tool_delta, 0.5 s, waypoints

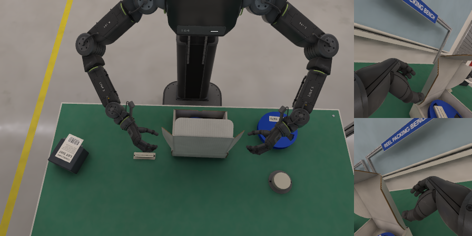R -99 1006 355, 91 39 -13, -4 -23 -97, 47, tips 12 9 105, 18 69 106, 3 69 105, -11 69 102, -23 71 92. L 276 991 346, -88 46 12, 21 13 97, 47, tips 13 -10 105, 18 -69 106, 3 -69 105, -11 -69 102, -23 -71 92. Base. Camera 1194, -1 91 41, 100 1 0

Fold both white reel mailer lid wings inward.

R537539502542489502499t500500500i500500500m500499500r500500500l500500500 L526457497478492499499t500500500i499500500m500500500r500500500l500500500 B500500500
